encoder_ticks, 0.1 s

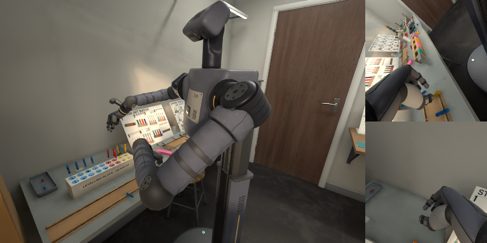R joints -36 73 25 121 33 -63 102, 459 -481 223, 37 21 -90, 50 -87 0, 5, tips 15 32 125, 15 61 125, 7 43 74, -10 40 66, -21 39 59. L joints 48 0 -92 92 73 -59 -65, 249 -188 70, 13 -19 -97, 82 57 0, 6, tips 15 -32 125, 15 -62 125, 7 -44 74, -10 -40 66, -21 -39 59. Torso joints 802. Base. Camera 383 577 603, -34 -88 -32, -94 35 1
1633,2874,2331,3430,2420,1330,3212,5,15,32,125,15,61,125,7,43,74,-10,40,66,-21,39,59,2589,2053,1006,3092,2879,1375,1307,6,15,-32,125,15,-62,125,7,-44,74,-10,-40,66,-21,-39,59,802,0,0,2048

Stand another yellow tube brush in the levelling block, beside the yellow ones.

1633,2874,2331,3430,2420,1330,3212,6,15,32,125,15,62,125,7,43,74,-10,40,65,-21,39,60,2563,2048,992,3043,2877,1401,1259,7,15,-32,125,15,-63,125,7,-44,73,-10,-40,66,-21,-39,59,802,0,0,2048
